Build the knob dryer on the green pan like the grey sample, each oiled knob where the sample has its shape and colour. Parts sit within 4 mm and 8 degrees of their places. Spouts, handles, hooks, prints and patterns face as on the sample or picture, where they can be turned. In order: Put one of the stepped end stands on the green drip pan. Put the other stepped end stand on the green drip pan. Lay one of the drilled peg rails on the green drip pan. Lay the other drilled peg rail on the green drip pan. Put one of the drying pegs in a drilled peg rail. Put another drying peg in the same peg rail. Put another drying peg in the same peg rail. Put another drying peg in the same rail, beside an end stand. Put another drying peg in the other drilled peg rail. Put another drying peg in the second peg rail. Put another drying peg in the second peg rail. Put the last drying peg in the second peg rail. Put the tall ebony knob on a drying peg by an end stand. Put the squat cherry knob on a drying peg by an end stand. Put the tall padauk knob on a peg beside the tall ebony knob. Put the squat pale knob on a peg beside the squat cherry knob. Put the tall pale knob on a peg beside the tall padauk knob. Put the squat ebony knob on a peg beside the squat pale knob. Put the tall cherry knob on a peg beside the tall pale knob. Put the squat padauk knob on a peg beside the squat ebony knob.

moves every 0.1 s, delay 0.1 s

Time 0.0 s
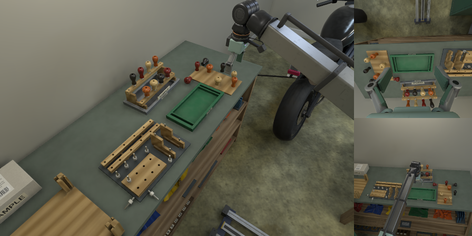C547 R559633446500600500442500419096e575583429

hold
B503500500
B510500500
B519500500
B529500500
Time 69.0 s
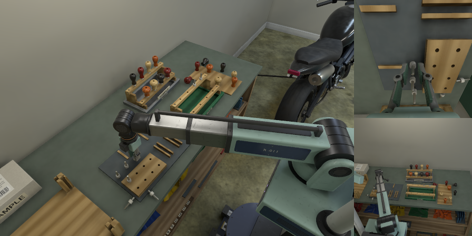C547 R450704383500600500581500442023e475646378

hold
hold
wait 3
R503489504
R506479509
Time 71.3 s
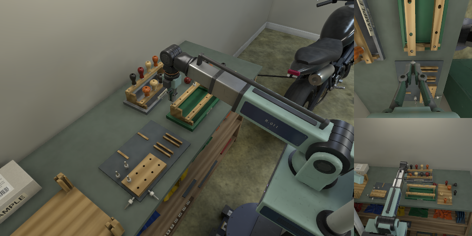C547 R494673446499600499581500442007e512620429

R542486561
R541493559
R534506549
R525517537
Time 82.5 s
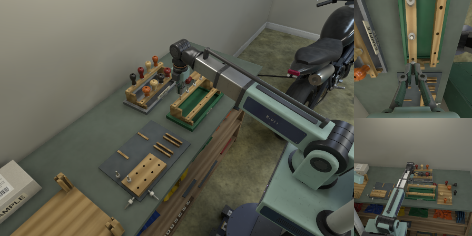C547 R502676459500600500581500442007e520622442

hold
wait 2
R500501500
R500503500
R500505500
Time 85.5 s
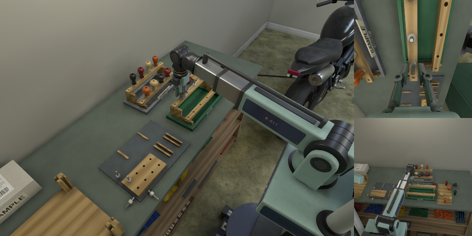C547 R502682459500600500581500442024e520628442

R489456478
R480462462
R473475449
R469492440
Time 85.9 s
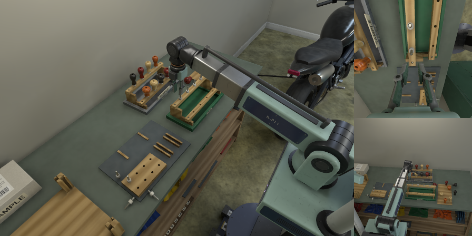C547 R498669452500600500581500442024e518617437

R467504436
R467512435
R466516436
R466517436
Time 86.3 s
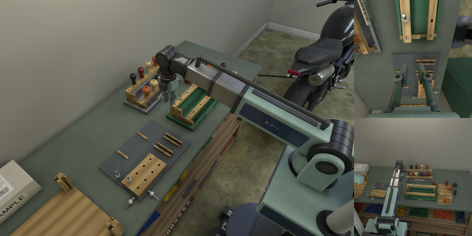C547 R488670432500600500581500442024e509617420

R466518436
R467518435
R467518435
R467518436
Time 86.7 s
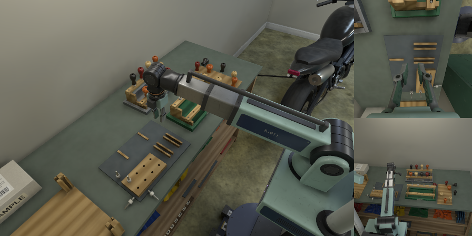C547 R477676411500600500581500442024e500621403

R467518436
R467518436
R466517436
R466518436
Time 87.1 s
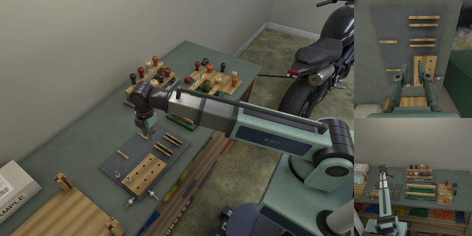C547 R465682389500600500581500442024e489627382

R466518436
R467518436
R468519438
R472518446
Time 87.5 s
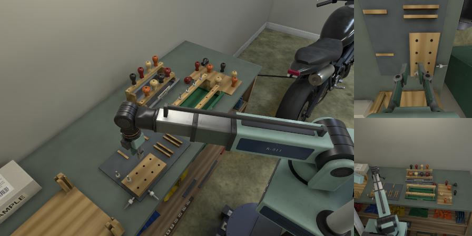C547 R454688369500600500581500442024e479632365

R477517456
R484514469
R490512479
R494508488
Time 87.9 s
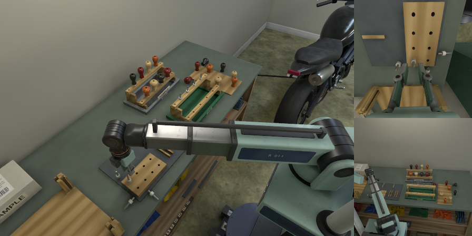C547 R449692358500600500581500442024e474635357

hold
hold
hold
hold
R500508500
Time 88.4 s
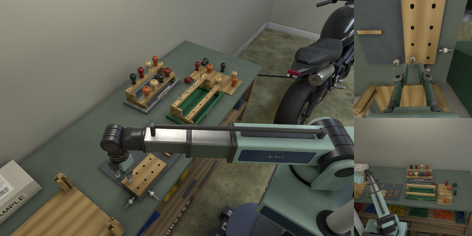C547 R447694355500600500581500442024e472637354

R500515500
R500521500
R500523500
R500520500
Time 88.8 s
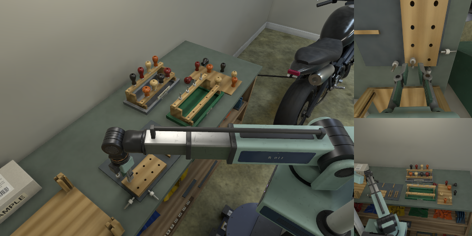C547 R447698355500600500581500442024e472640354

R500515500
R500510500
hold
hold
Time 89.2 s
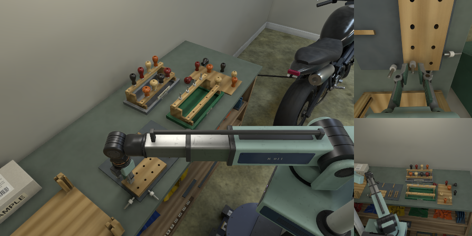C547 R447703355500600500581500442024e472645354

R500500500500500500476
hold
hold
hold
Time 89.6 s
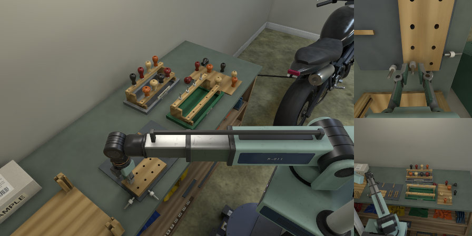C547 R447703355500600500581500442019e472645354

hold
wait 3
R501489501
R503478504
R512471517
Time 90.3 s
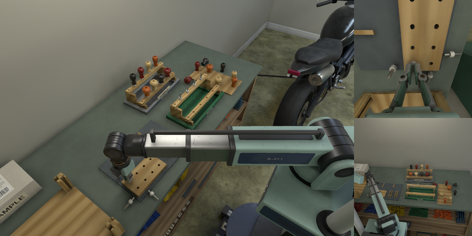C547 R447703355500600500581500442007e472645354

R524471531
R534476545
R540482551
R543487556
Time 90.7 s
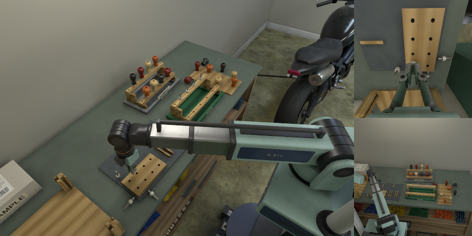C547 R453694363500600500581500442007e478637361

R544490557
R545493558
R545494558
R545495559
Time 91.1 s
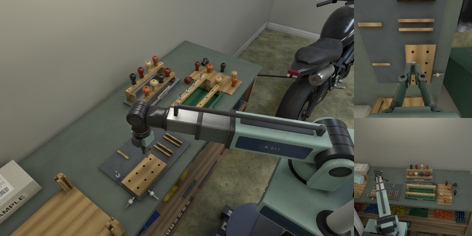C547 R467690381500600499581500442007e491634376

R545494559
R545494558
R545494558
R545494558
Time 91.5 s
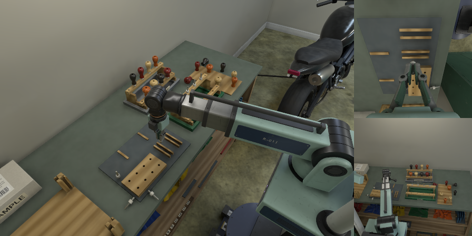C547 R481688399500600499581500442007e505633391

R545495558
R545495558
R545495558
R545494558
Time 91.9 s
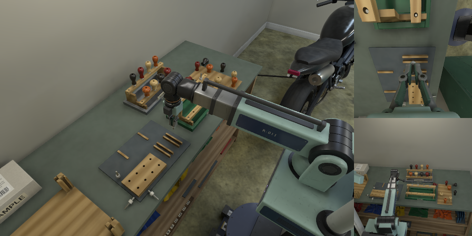C547 R495687418500600499581500442007e517631406

R544494558
R544494558
R544495559
R545495559
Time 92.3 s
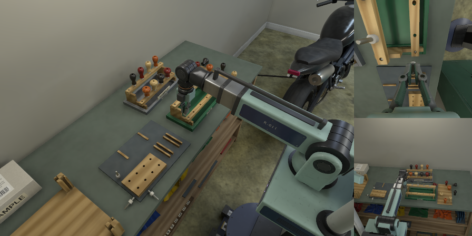C547 R509685436500600499581500442007e529630421

R545494559
R545494558
R545494558
R545495558
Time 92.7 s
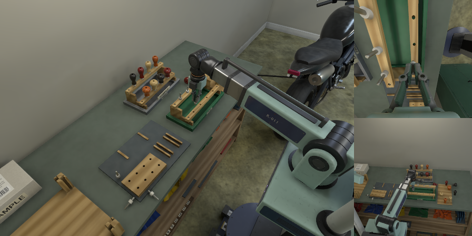C547 R523683455500600499581500442007e540628436

R545496558
R544499558
R543502556
R537507548
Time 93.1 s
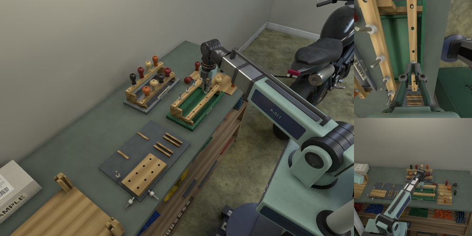C547 R538682473500600499581500442007e551627452

R530512538
R519515524
R510515513
R504511505
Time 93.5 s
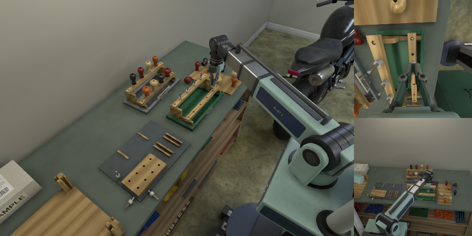C547 R548685486500600499581500442007e559630464

hold
hold
R500501500
hold
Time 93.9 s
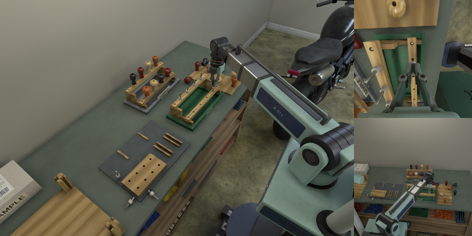C547 R549688488500600500581500442007e560632465

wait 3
R500502501501500500500
R500504501
R500506501
R500506500
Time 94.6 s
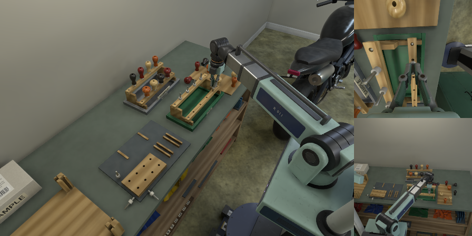C547 R549688488500600500581500442007e560632465

R500507500
R500507500
R500507500
R500507500
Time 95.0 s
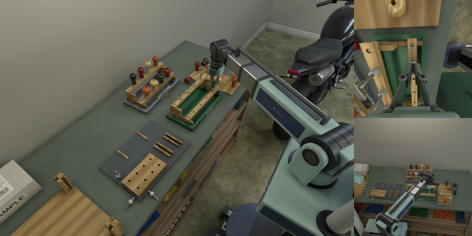C547 R549691488500600501581500442007e560634465

R500507500
R500507500
R500507500
R500507500
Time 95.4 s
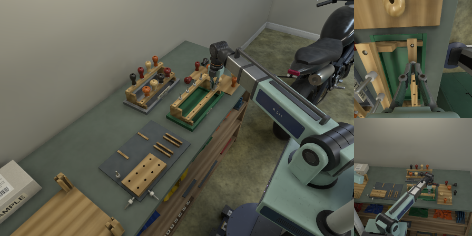C547 R549693488500600501581500442007e560636465

hold
hold
R500500500
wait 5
R499500500500500500517
hold
R500500500
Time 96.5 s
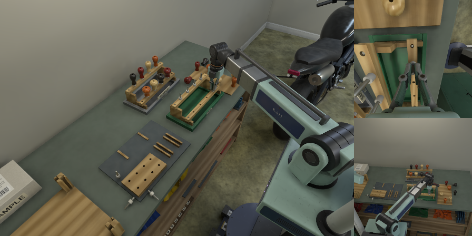C547 R549694488500600501581500442007e560637465

hold
hold
R500500500
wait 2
R499488499
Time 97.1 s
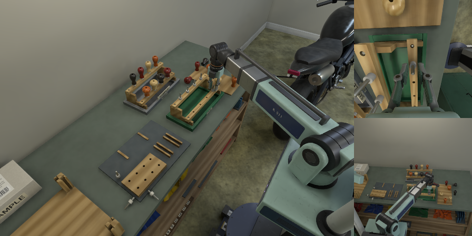C547 R549694488500600501581500442024e560637465

R497477497
R488467486
R477464474
R465471460
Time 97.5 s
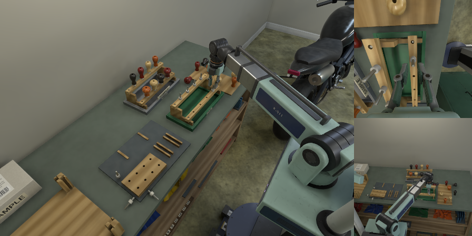C547 R547687486500600501581500442024e559633464

R457481451
R452491447
R450498445
R450501444
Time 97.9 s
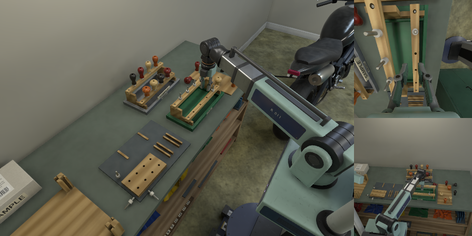C547 R534681471500600501581500442024e549626452

R450503443
R450504443
R450504444
R450504444
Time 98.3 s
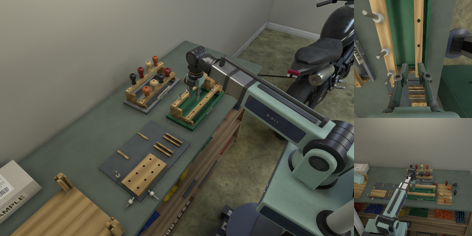C547 R518682453501600501581500442024e536627437

R450504444
R450504443
R450504443
R450504444
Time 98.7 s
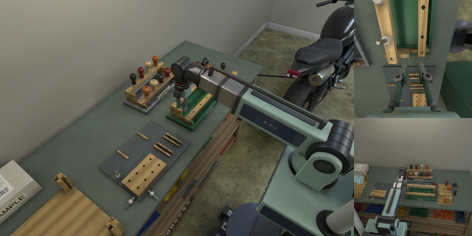C547 R502683436501600501581500442024e523628422

R450504444
R450504444
R450504444
R450504444
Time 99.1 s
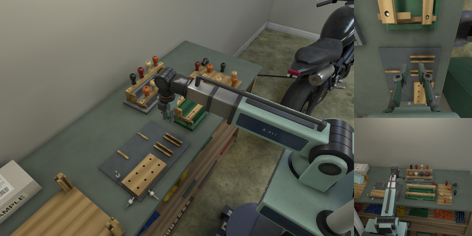C547 R486684418501600501581500442024e509629407

R450504443
R450504443
R450504443
R450504444
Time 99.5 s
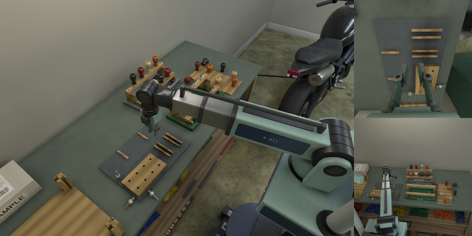C547 R470685400500600501581500442024e495630393

R450504444
R450505444
R450505444
R450507444
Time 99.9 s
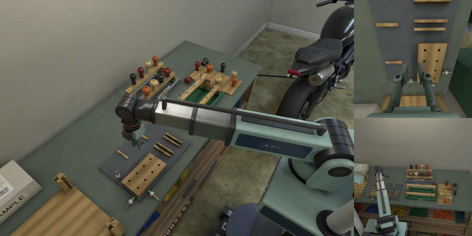C547 R454687382500600501581500442024e480631379

R452509446
R458513453
R467515462
R478516475
